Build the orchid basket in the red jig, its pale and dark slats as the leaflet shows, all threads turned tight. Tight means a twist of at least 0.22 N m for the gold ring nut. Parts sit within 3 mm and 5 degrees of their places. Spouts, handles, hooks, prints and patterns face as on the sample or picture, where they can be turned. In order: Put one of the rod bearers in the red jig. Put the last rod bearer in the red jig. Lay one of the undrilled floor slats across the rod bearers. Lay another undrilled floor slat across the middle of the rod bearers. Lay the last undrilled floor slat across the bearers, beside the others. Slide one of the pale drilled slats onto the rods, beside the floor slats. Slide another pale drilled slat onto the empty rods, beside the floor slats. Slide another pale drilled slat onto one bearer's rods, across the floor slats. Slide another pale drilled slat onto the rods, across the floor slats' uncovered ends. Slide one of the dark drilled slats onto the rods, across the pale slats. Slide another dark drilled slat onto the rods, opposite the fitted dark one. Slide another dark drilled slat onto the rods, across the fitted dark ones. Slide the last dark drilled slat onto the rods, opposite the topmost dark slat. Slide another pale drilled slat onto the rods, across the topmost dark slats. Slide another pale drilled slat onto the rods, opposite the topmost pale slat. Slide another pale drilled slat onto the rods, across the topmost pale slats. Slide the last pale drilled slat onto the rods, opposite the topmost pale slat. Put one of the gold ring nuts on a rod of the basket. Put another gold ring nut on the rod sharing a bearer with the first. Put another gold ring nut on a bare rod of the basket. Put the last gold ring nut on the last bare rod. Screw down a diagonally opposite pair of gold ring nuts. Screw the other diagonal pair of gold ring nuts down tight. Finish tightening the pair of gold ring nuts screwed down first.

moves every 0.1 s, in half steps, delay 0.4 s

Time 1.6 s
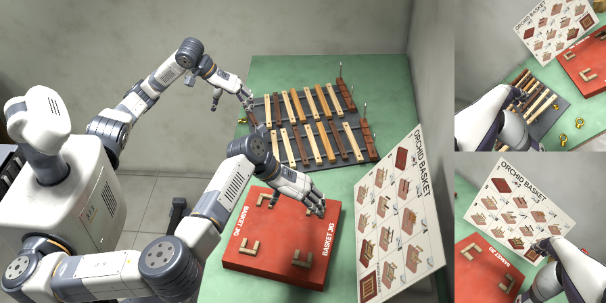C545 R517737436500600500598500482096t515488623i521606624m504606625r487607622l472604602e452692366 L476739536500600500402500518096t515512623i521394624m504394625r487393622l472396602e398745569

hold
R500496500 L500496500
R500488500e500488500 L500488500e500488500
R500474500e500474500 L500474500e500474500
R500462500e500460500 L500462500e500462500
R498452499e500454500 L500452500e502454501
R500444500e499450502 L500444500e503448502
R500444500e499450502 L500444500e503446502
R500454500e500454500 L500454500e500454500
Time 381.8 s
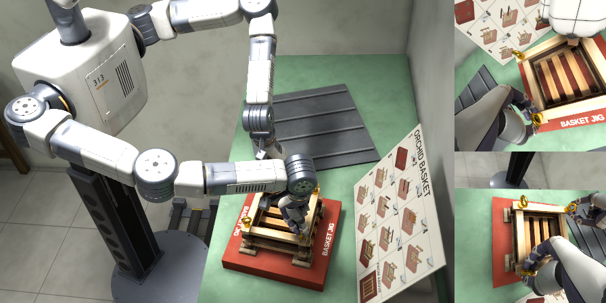C545 R518758429528588463459546578008t512534624i523553623m506561625r490540562l479540556e440690424 L497758480453588509412453502011t513466624i525439626m507442625r490460566l479461559e504660547

Rt510521493r500501498l500501498 Lr500500497l501499498
Ll501499498
R498500499 Li498511497m500502500r500500497l501499498
Rt510520493i500500499r500501499l500501499
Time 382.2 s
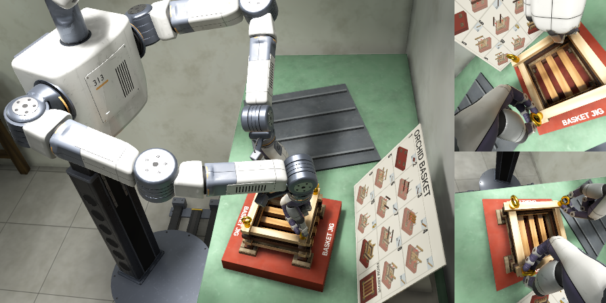C545 R518758429524589461466545582007t510534624i522551623m506562625r490540559l479540553e440690425 L497758480455588512412453509001t513459622i525438626m506447623r490460563l479461557e504660547

R498500499499510497500t511528489i499497498m499484494 L497496498t504495498i498509497m501500500l500500499
R499500502498522496500t512530488i499496498m499483493r499501499 Lt503503500i499503498m501494501r500500502l500501502
R501502503498534496500t512532486i499496498m498482492r499501499 Lt503511502i499497499m500488502
R501502503498538499500t513532485i500497498m498481491 Lt502513502i499496499m500488502r500499505l501502503
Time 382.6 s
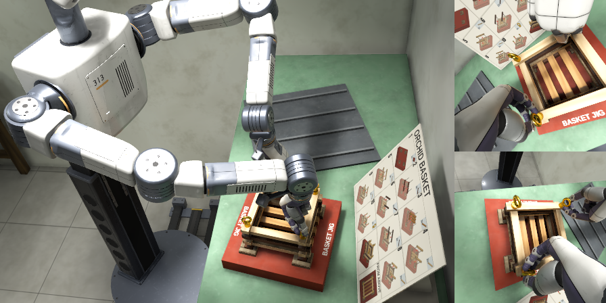C545 R518758429524589461464545582008t511534624i522551623m506562625r490541557l478541552e440690425 L498758480454588512412453508000t512458622i525439626m506448623r490460560l479460554e504661547

R501500503498538499500t514532486m498482492r500501499 Lt503513502i499496499l500501503
R503502502499538497500t516531486i501500500 Lt503510501r500499503
R498500499500488500500 L500502500t503506501r500500502
Lt502502500i500501500l500500501
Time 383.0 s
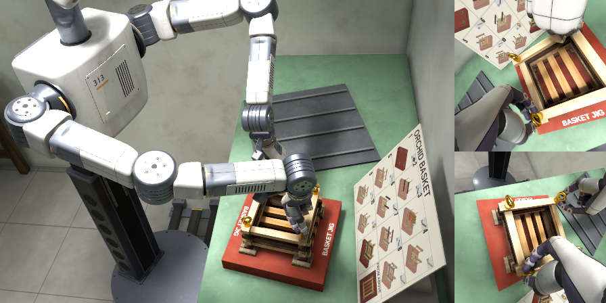C545 R518758429519588457477546586006t509534624i521547621m506563625r490542556l478542551e439690423 L497758480454588512412453508011t513464623i524436626m506439625r490460562l479460556e504661547

Rt518531486i499501500 Lt500498500
Rm498479491 Lt499496500
L499498502
R497500501500500500500t518531486i500499500m498480491 Lt499497500
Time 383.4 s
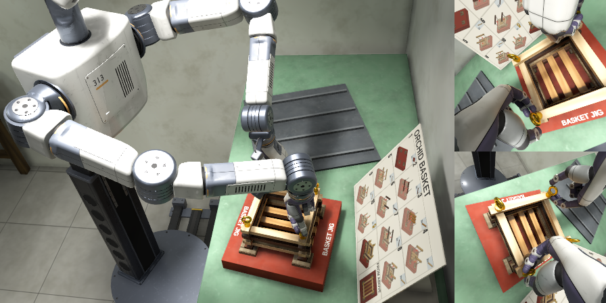C545 R518757430516589457482546587005t508535624i522546620m507564625r490543556l478542551e439690424 L497758479454588512412453508027t516476625i524433625m506434625r490459566l479461558e504660547

hold
Lt500498499
R497500501
Rt512519493m498487495 Lt500505499i500494500m500493500
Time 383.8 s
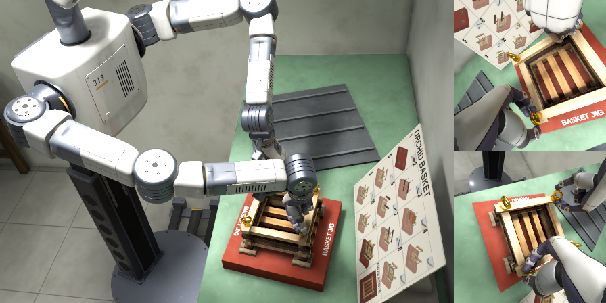C545 R518757429518589457479546586006t509535624i521547620m508563625r490543556l478542551e439690424 L497758480454588512412453508024t515473625i524434625m506434625r491460566l479461559e504661547

Rt502503499m499498499 Lt500506500
Rt500498500i500502500m500502500 Lt501507500m500495500
Rt500497500i500504501m500504500 Lt501503500
Rt503493500i501509502m500507500r500499501l500499501
Rt506494500i501512503r500499502
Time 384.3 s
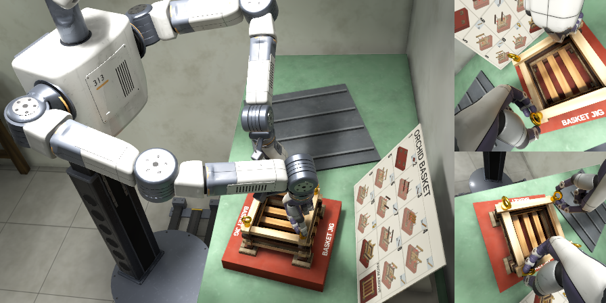C545 R518757430517589458478545586006t510534624i521547620m508563625r490543556l478542551e440689425 L497758480454588512412453508025t514473624i524433625m506433625r491460566l479461559e504660547

Rt507496500i502512503m499500500r500498506l501498505
Rt504500500i501509503m499497500r500499504l501499504
R501500498498488499500t501502500i501506502
R499502497498456496500r500500502l500499504
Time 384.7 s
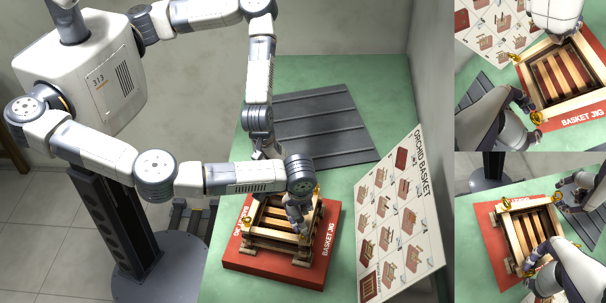C545 R518757430517589458478545586015t509529624i522551621m508567625r490543556l478542551e439690424 L497758480454588512412453508036t515479624i524428625m506428625r491460566l479461559e504660547

R499502495498430496500l500499504 L500498500
R497498494498426499500t500501500m500499500r500500502 L500492500
R499488495500440500500i500501500r500500502 L500484500
R499476497500466500500r500500502 L500476500
